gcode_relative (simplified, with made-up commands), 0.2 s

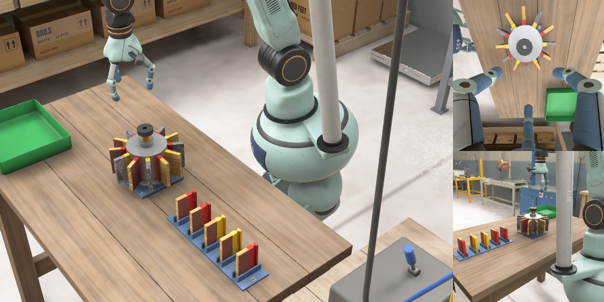R 422 76 277, -1 0 -100, 99 -16 -1, 92, tips 0 -56 147, 46 27 147, -46 27 147. Base. Camera 528 1509 1120, -20 -78 -60, -97 25 0

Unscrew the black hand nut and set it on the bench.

G91 G1 X-4.9 Y8.7 Z-8.0 A-0.2 B-0.1 C-21.5 S77.3
M100 (thumb) 0.0 5.4 -0.8
M100 (index) 2.3 2.2 0.0
M100 (middle) -2.3 2.2 0.0
